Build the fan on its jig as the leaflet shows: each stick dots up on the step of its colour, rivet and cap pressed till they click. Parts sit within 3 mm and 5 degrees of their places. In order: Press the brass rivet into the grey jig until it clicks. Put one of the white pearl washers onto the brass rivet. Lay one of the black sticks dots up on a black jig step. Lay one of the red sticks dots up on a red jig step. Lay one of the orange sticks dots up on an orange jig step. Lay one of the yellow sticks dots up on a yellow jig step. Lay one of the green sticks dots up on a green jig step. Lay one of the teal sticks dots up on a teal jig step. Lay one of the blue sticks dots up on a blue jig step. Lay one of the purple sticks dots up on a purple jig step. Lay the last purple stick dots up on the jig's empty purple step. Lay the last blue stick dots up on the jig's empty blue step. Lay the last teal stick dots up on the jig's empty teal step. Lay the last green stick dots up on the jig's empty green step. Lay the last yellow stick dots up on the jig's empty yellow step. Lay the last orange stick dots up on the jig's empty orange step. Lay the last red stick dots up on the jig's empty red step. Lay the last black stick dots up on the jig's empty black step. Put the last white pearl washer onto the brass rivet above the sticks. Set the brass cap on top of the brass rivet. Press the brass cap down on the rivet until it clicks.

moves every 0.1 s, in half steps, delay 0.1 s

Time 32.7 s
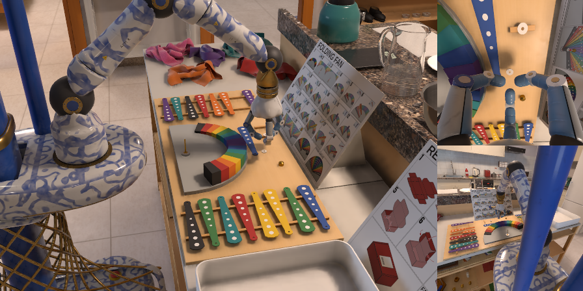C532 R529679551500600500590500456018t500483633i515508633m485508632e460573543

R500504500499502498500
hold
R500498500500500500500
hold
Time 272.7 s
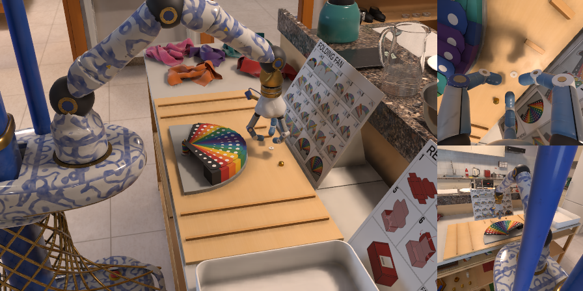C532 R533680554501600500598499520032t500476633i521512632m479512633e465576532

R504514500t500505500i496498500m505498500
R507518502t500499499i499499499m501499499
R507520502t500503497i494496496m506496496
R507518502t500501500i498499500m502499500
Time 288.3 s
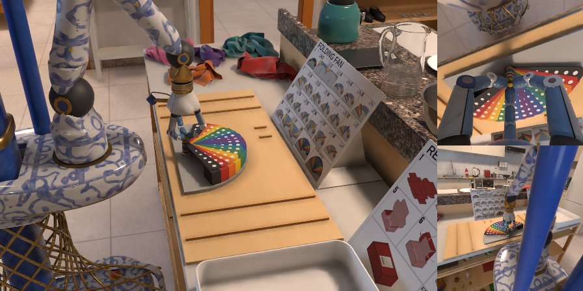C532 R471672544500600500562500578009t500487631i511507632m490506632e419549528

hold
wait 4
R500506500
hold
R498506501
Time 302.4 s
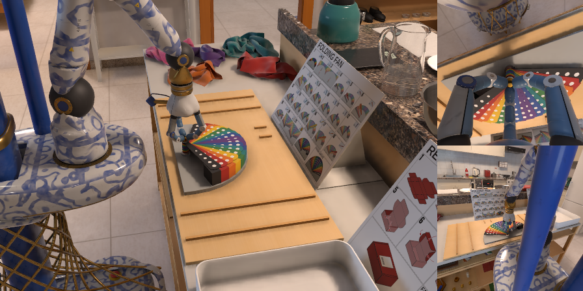C532 R471673544500600500562500578009t500487632i511506632m489505632e420549528

R500512500t500515489i480489482m520489482
R500514500t500516487i478488480m521488480
R500516500
R500518500t500516488i478488481
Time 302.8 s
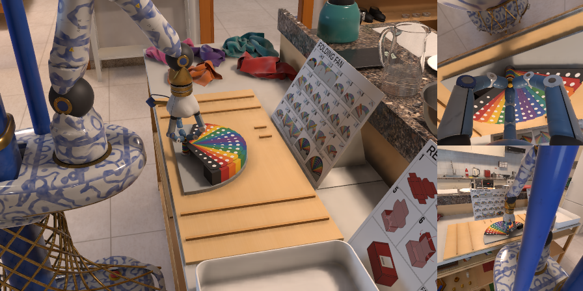C532 R471674544501600500562500578010t500487631i512506631m489506631e421549528

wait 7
R500514500
R500510500t500513492i482490486m518490486
R500504500t500510494i486493490m514493490
R500498500t500508496i489494493m511494493
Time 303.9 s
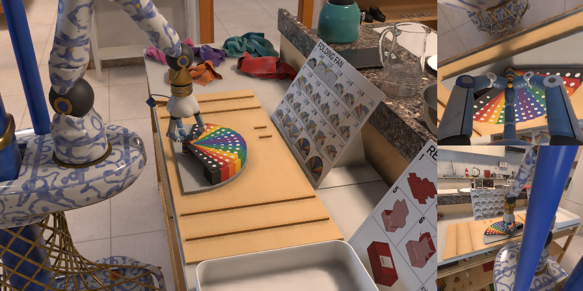C532 R471674544500600500562500578010t500487631i512506631m489505631e421549528

R500496500t500507496i491496494m509496494
R500494500t500505497i493497496m507497496
R500494500t500503498i495498497m504498497
Rt500502498i496498497
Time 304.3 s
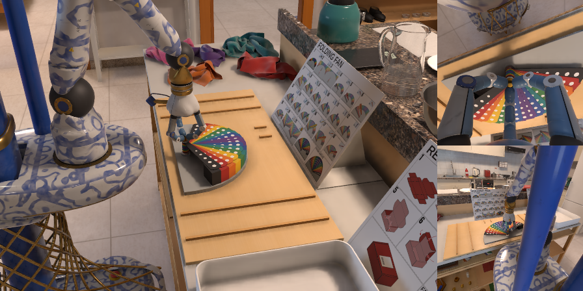C532 R471673544500600500562500578009t500487632i511506632m489505632e419549528

R500498500i496499498m504499498
Rt500502499i497499498m503499498
hold
hold
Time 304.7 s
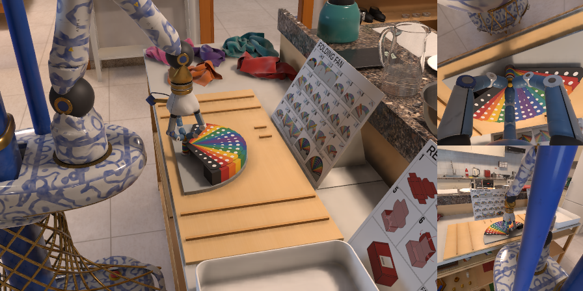C532 R471672544500600500562500578009t500487632i511506632m489505632e419549528

hold
hold
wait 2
R500504500m502499499
R500506500
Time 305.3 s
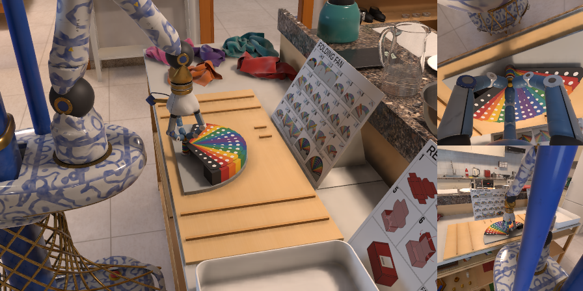C532 R471672544500600500562500578009t500487632i511506632m489506632e419549528

R500504500t500501499
R500502500
Rt500502499m503499498
hold
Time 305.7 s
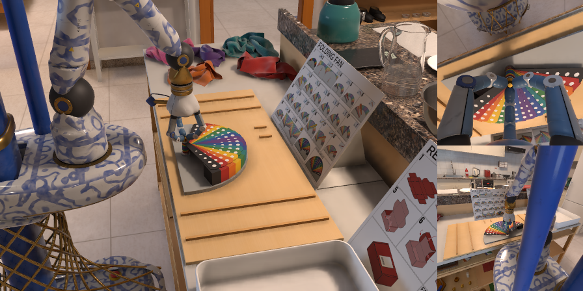C532 R471673544500600500562500578010t500487632i511506632m489505632e420549528

hold
Rt500501500i499499500m501500500
Rt500499500i501500500m499500500
Rt500498500i501501500m499501500
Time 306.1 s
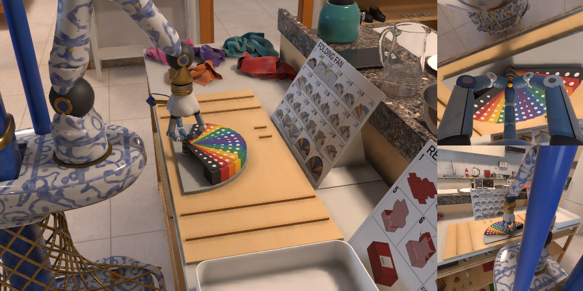C532 R471673544500600500562500578010t500487632i511506632m489506632e420549528

Rt500497500i502501500m498501500
Rt500497500i503502500m498501500
Ri502501500m498501500
Rm498501500
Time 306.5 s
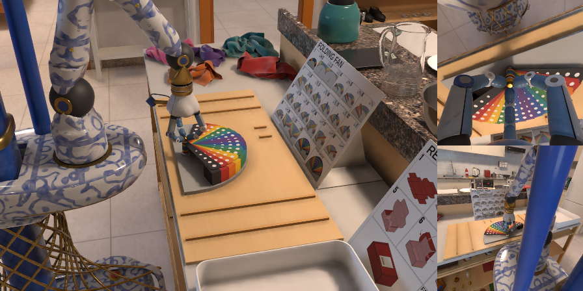C532 R471673544500600500562500578015t500484632i514507631m487507632e420549528

Ri501501501m498502501
Rt500499501
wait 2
R500502500
R500504500
hold
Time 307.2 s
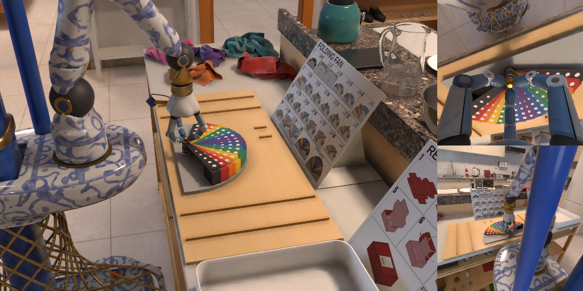C532 R471674544500600500562500578018t500483633i515508632m485508633e420549528

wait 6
Rt500505500i496498500m505498500
hold
Rt500505500i496498500m505497500
Rt500500499i499500500m501499499
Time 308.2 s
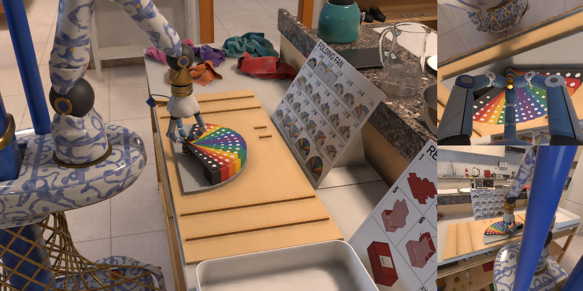C532 R471674544500600500562500578013t500486633i513507633m488508633e421549528

Rt500502498i496498497m504497496
Rt500505496i493496495m507496494
Rt500507496i491495493m509495493
Ri492495494
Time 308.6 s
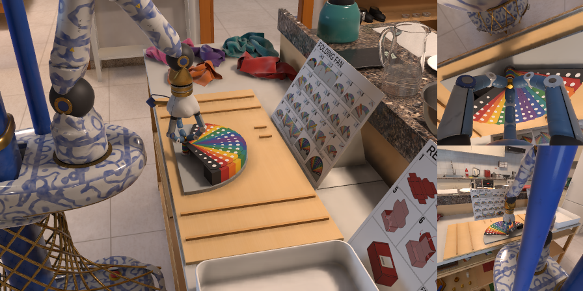C532 R471674544500600500562500578011t500486632i511507632m489507632e421549528

R500498500m508495495
R500494500
R500488500
R500482500
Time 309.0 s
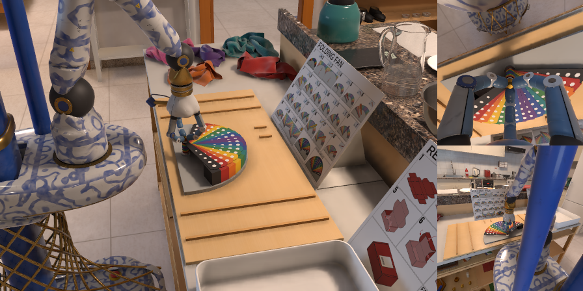C532 R471673544500600500562500578010t500487632i511506632m489506632e420549528

R500482500
R500484500
R500488500
hold
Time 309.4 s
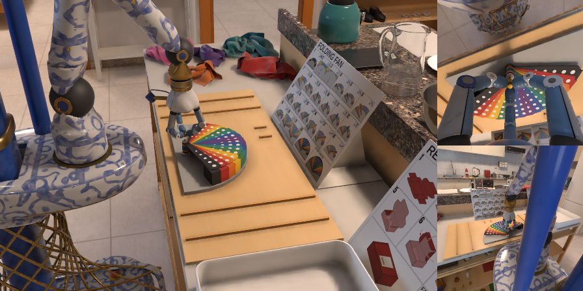C532 R471670544500600500562500578010t500487632i511506632m489506632e416548528

hold
hold
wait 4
R500504500
R500510500
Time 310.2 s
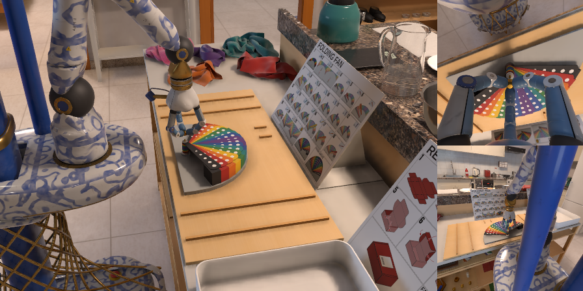C532 R471669544500600500562500578010t500487632i511506632m489506632e416548528

R500514500
R502516499
R501512497
R499508498
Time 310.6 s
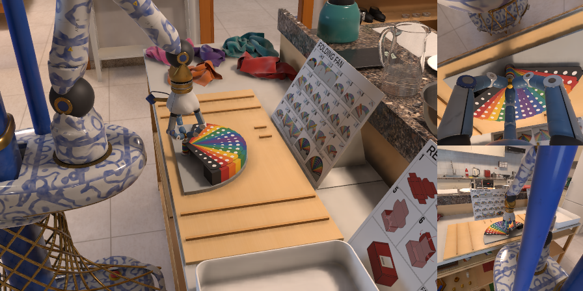C532 R471672544500600500562500578010t500487632i511506632m489506632e419549528

R500506500
R500504500
R500502500
hold
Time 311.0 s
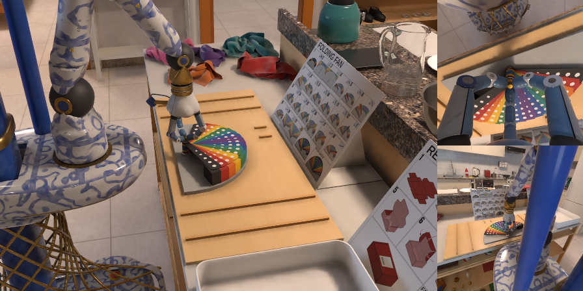C532 R471673544500600500562500578010t500487632i511506632m489506632e420549528

hold
R500502500t500510493i487492490m513492490
R500506500t500516488i480488482m520489482
R500508500t500516487i479488481m521488481
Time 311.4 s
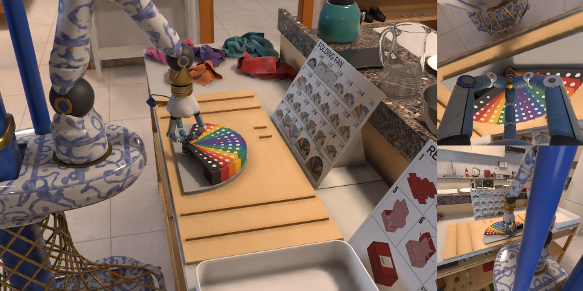C532 R471674544500600500562500578009t500487632i511506631m489506632e421549528

R500510500m521488480
R500512500
R500514500
R500518500
hold
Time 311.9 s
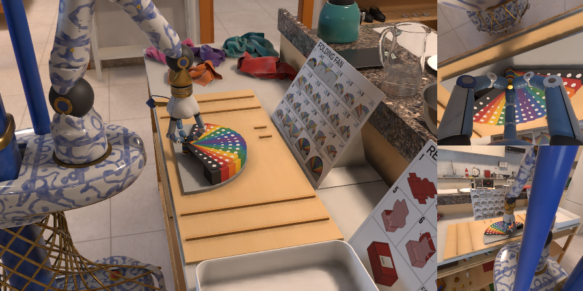C532 R471675544500600500562500578010t500487631i511506631m489507631e421549528

R500518500
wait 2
R500516500t500513492i482490487m518490486
R499512498t500510495i487493491m513492490
R499508498t500507497i490495495m510494494
R500502500t500505498i493496496m507496495
R500500500t500504499i494497498m506497497
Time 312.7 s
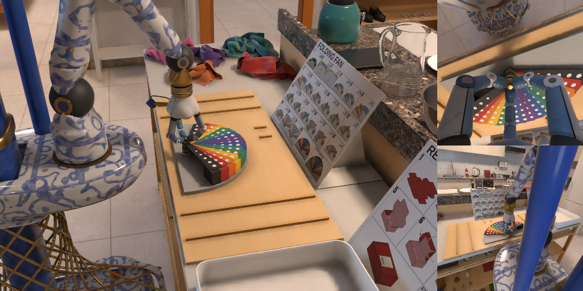C532 R471675544500600500562500578010t500487631i511506631m489506631e421549528

R500500500t500503499i496498498m505497498
Rt500502499m504498498
R500500500i497499499m503498498
hold
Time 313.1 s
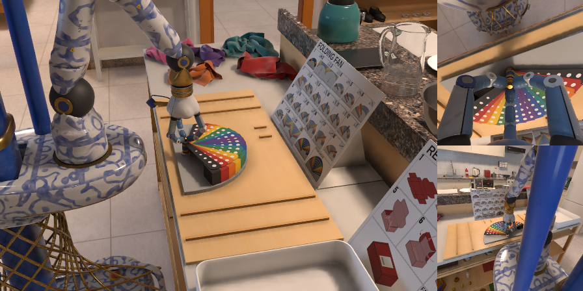C532 R471674544500600500562500578011t500486632i511506632m489507632e421549528

Rt500502499i498499499m503498498
hold
Rt500501499
Ri498499499m502499498
hold
hold
R500500500
R500498500
R500496500t500501500i499499499
R500496500m502499499
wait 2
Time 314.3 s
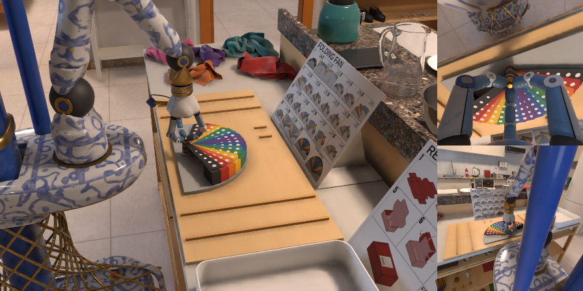C532 R471674544500600500562500578011t500486632i512506632m488507632e421549528

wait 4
Rt500502499
hold
hold
R500498500t500501500m501499500
Rt500499500i500499500m500499500
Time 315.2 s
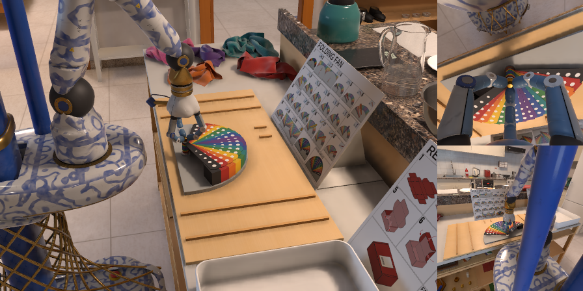C532 R471674544500600500562500578011t500486632i512506632m489507632e420549528

R500498500i501501500m499501500
R500498500t500498500i502501500m498501500
R502488499t500497500i503502500m497502500
R504472500500498500500t500492500i507504500m493504500
R513446501500490500500t500487501i511507501m489507500
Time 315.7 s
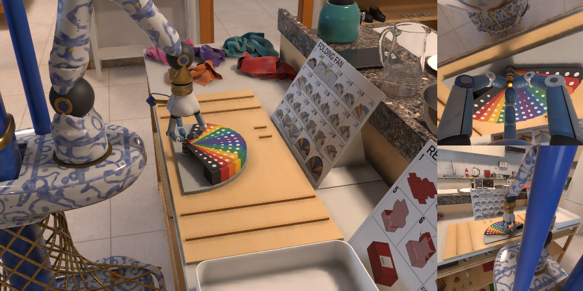C532 R471672544500600500562500578014t500484632i513507631m487507632e419549528

R525422504500482500500t500486501i512508501m487507500
R534406506500476500500m491505501
R541398508501470502500
R544398509501470502500
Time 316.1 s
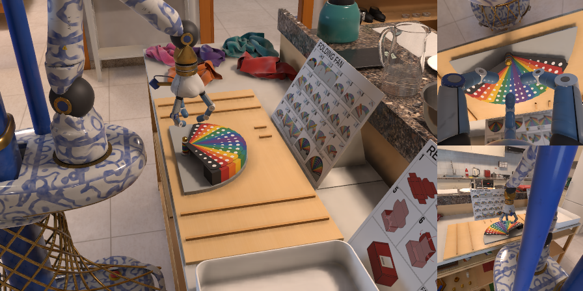C532 R476656545501600500553499585043t500470633i525515632m475514632e410547529

R541406508500472500500t500500499i501500500
R530430506498478501500
R520458503498486501500
R511482500
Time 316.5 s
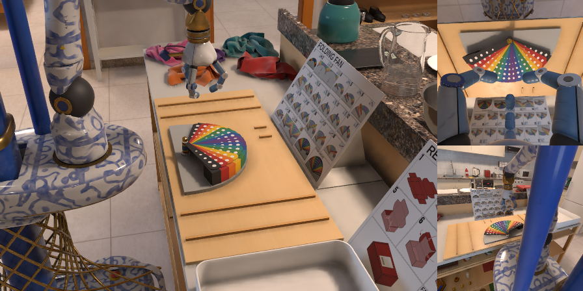C532 R484636547500600500534500594046t500469632i527516632m473515633e409547530

hold
R500498500
hold
hold
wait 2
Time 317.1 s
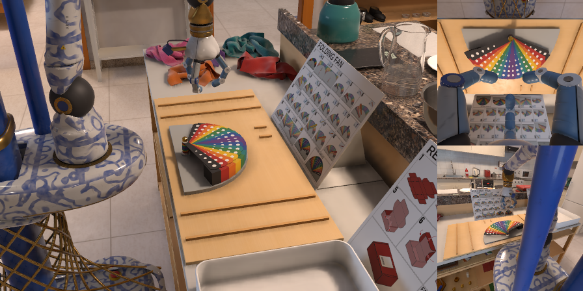C532 R485634547500600500532500595046t500469632i527516632m473515633e409547529

R511524502500512500500t500504500i496498500m505497500
R525550505500526500500
R544580509500540500500i496498500
R554600512500550500500t500505500i496497500m505497499e597524481
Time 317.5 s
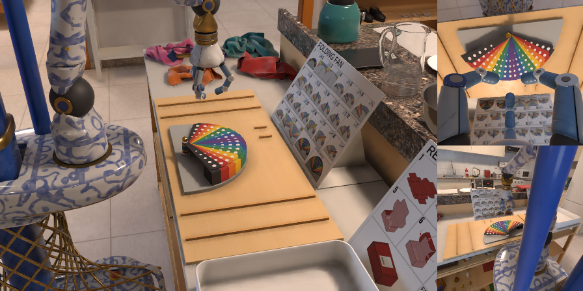C532 R489642548500600500544500590039t500472632i524514632m477513633e414548529

R560610512502556499500i496497500m505497499
R562608511501558497500t500504500i496498500m504498500
R556596513499554496500t500503500i496498500m504498500
R549578512499548496500t500503500i496498500m504498500
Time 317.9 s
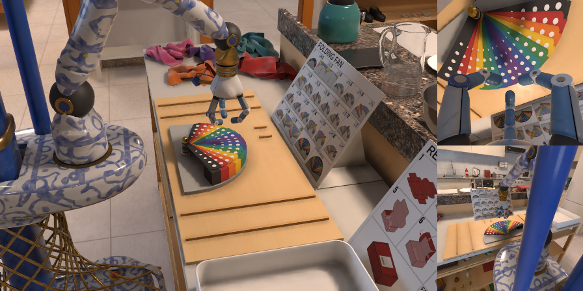C532 R502665551499600500577501564028t500477632i519511632m482510632e438555526

R532548505501532497500t500503500i496498500m504498500
R513524501501514497500t500504500i496498500m504498500
Rt500504500i496497500m504498500
R500502500t500504500i496497500m504497500
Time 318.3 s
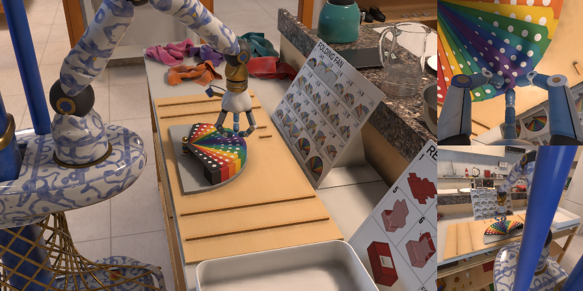C532 R508675552499600500588501547019t500481632i515509633m486508632e449561528

R502500499t500504500i496497500m504497500
Rt500504500i496498500m504497500
Rt500504500i495498500m504498500
Rt500504500i495498500m504498500
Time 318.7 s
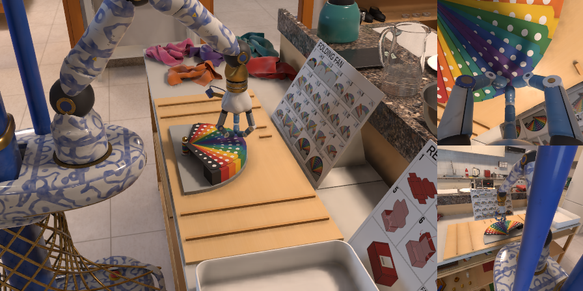C532 R508675552500600500588500547008t500486632i510506633m491505633e449562528

Rt500504500i496497500m504498500
Rt500505500i496497500m504498500
Rt500505500i496498499
Rt500505500
